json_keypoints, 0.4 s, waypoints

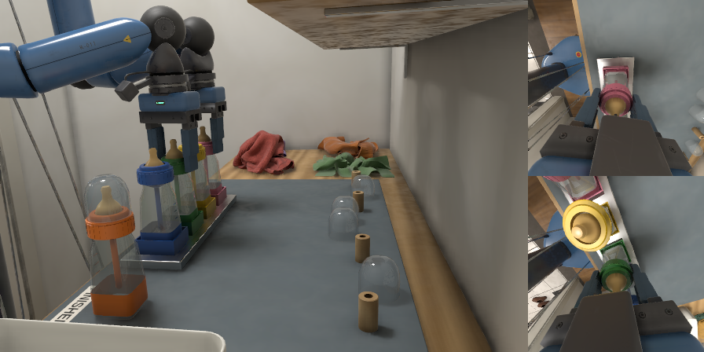R 407 -42 148, 0 0 -100, 97 -23 0, 55. L 407 127 147, 0 0 -100, 97 -22 0, 55. Base. Camera 700 -765 306, -18 95 -24, 98 17 -5
{"right": {"points": [406.7, -41.9, 268.1, 369.9, -33.1, 148.1, 443.2, -50.4, 148.0]}, "left": {"points": [406.9, 126.3, 267.3, 443.5, 118.2, 147.3, 370.4, 135.0, 147.3]}, "base": [0.0, 0.0, 0.000]}

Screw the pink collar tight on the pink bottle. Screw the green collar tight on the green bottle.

{"right": {"points": [406.7, -41.9, 266.6, 390.5, -9.9, 146.7, 422.9, -73.6, 146.6]}, "left": {"points": [406.2, 126.4, 266.0, 422.4, 94.9, 145.9, 390.0, 158.3, 146.1]}, "base": [0.1, -0.1, 0.000]}
